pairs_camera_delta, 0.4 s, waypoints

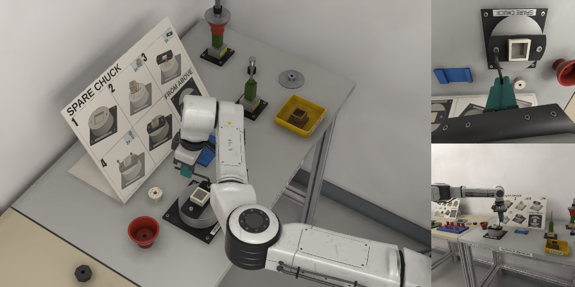R -70 67 1528, -14 60 79, -39 70 -60, 4. Base. Camera 1320, 0 -64 -77

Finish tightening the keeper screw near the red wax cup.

position x=-1 y=+2 z=-6 rotation rx=+0.6 ry=-4.2 rz=-5.9 grip=-4 | base forward=+0 left=+0 turn_left=-0.1
